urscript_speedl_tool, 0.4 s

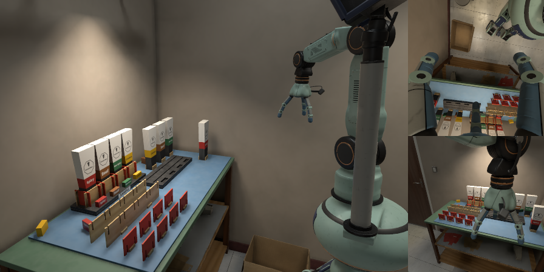R 439 272 1238, 0 100 0, -63 0 -78, 142, tips 0 -82 147, 71 41 147, -71 41 147. Base. Camera 693, 0 29 96, 100 -1 0

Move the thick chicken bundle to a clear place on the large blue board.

speedl(in_tool([0.000, 0.000, 0.000, 0.00, 0.00, 0.00]), a=5)
rq_move(0)
set_thumb([0.000, 0.000, 0.000])
set_index([0.000, 0.000, 0.000])
set_middle([0.000, 0.000, 0.000])
set_base([0.034, -0.005, 0.037])
